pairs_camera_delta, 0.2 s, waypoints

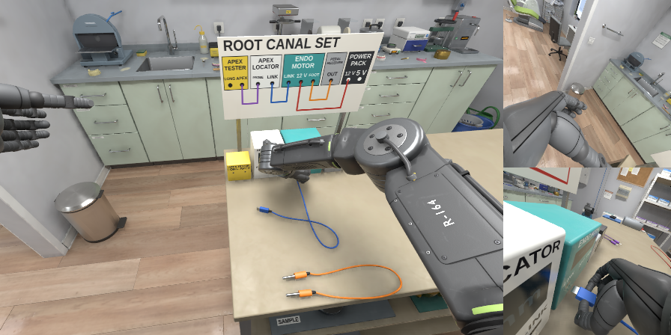R 146 28 760, 0 43 90, 98 -17 8, 6, tips 14 25 91, 15 50 92, 5 38 53, -9 37 46, -19 35 43. L -256 -75 300, 35 -18 92, 92 -10 -37, 81, tips 13 10 103, 18 -89 104, 3 -89 105, -11 -90 102, -24 -88 86. Base. Head -7 41. Camera 553, 0 -75 -66

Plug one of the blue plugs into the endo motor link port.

R: position x=+0 y=-2 z=+3 rotation rx=+0.5 ry=-0.1 rz=-2.1 grip=-6 thumb thumb_x=+1 thumb_y=+5 thumb_z=-2 index index_x=+1 index_y=-7 index_z=-4 middle middle_x=+0 middle_y=+0 middle_z=+0 ring ring_x=+0 ring_y=-1 ring_z=+0 little little_x=+1 little_y=-1 little_z=+0 | L: position x=+0 y=+0 z=+0 | base forward=+0 left=+0 turn_left=+0.0
